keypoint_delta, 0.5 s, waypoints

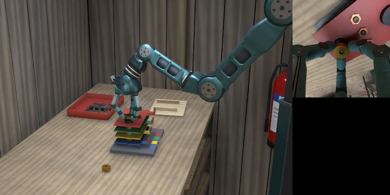R -66 572 1383, 0 100 0, 98 0 21, 27, tips 0 -23 151, 19 11 151, -18 11 151. Base. Camera 1555, 0 34 94, 100 0 0

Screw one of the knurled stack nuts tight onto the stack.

R500499501526501473473501527t500503499i495497499m505497498 B500500500
